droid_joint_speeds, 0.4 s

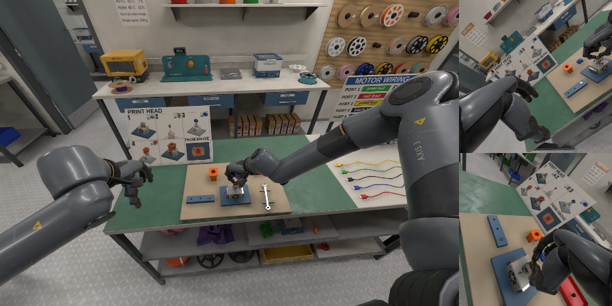R joints 99 60 -136 106 7 -15 113, 578 -144 102, 1 2 -100, 89 45 1, 0, tips 16 33 108, 25 54 110, 6 44 69, -13 40 61. L joints 26 63 -30 142 42 -87 57, 482 157 263, 0 0 -100, -99 15 0, 69, tips 17 -4 124, 27 -89 125, 6 -90 125, -13 -40 66. Torso joints 757. Camera 131 -19 668, 73 -17 -66, -22 -98 0

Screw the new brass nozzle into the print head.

[-0.21, -0.32, 0.58, 0.28, 1.43, -1.88, 0.83, 1.00, 0.000, 0.004, -0.002, -0.003, -0.004, -0.003, 0.000, 0.000, -0.007, 0.000, 0.003, -0.005, 0.00, 0.00, 0.00, 0.01, 0.00, -0.01, 0.00, 0.29, 0.000, 0.000, 0.000, 0.000, 0.000, 0.000, 0.000, 0.000, 0.000, 0.000, 0.000, 0.000, -0.001]
